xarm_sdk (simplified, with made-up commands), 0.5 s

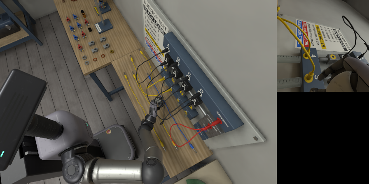R 536 -11 942, 93 14 -35, 13 75 65, 10, tips 13 23 105, 13 55 105, 6 36 62, -8 34 55. Base. Camera 342 -254 1819, 10 38 -92, 89 -44 -8
arm.set_servo_cartesian([536.5, -11.4, 942.0, 118.1, 42.3, 118.5])
arm.set_gripper_position(104)
arm.move_thumb(12.6, 23.3, 104.6)
arm.move_index(13.1, 55.1, 105.0)
arm.move_middle(5.6, 36.5, 62.1)
arm.move_ring(-8.2, 33.9, 55.4)
base.move(0.0, 0.0, 0.0)

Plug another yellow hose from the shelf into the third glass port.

arm.set_servo_cartesian([503.6, -93.4, 908.7, 133.9, 40.6, 109.6])
arm.set_gripper_position(95)
arm.move_thumb(12.5, 23.7, 104.6)
arm.move_index(13.1, 54.1, 105.0)
arm.move_middle(5.5, 36.5, 61.3)
arm.move_ring(-8.2, 33.9, 55.5)
